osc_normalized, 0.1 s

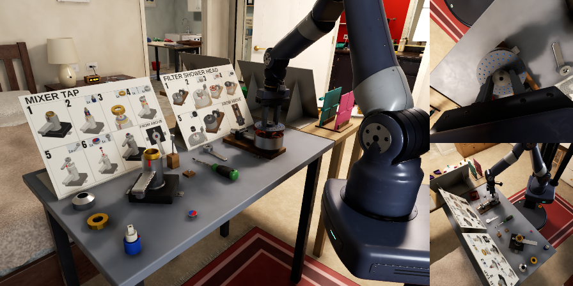R 293 -393 921, 1 0 -100, 87 50 1, 37. Base. Camera 384 623 1271, 10 -91 -40, -99 -11 1

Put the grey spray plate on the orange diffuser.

[0.002, -0.004, -0.023, 0.000, 0.000, 0.000, 0.50, 0.000, 0.000, 0.000]
